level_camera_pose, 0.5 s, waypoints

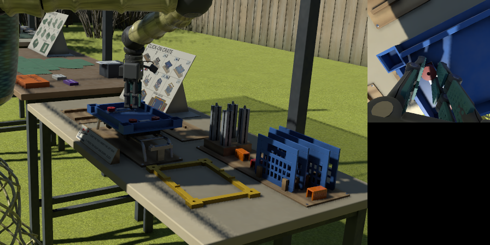R -161 434 1771, 0 100 0, -17 0 -99, 23. Base. Camera 562, 1 27 96, 100 -5 0
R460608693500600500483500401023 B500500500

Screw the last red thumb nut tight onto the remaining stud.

R459608693500600500427500432018
